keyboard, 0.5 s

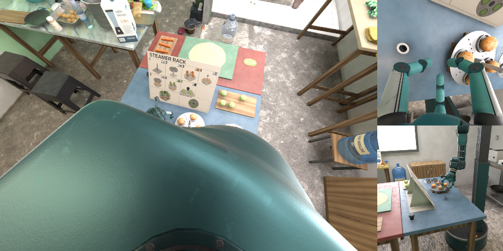R -131 719 301, 33 93 18, 79 -17 -58, 38, tips 0 -28 153, 23 13 152, -23 14 152. Base. Head 37 70. Camera 793, 0 94 35, 100 0 0

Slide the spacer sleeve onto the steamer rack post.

> a57 f18 w44 k8 e3 j16
